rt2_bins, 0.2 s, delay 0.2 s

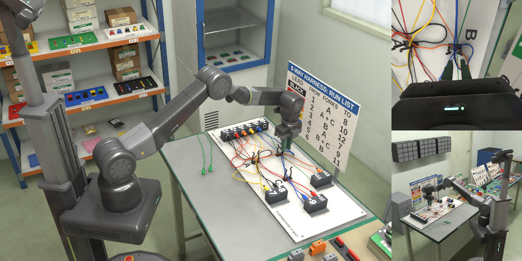R 637 445 70, -1 0 -100, 73 68 0, 18. Base. Camera 559 -887 1054, -19 80 -56, 98 21 -4

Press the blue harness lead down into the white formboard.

0 128 128 128 128 128 128 255 128 128 128
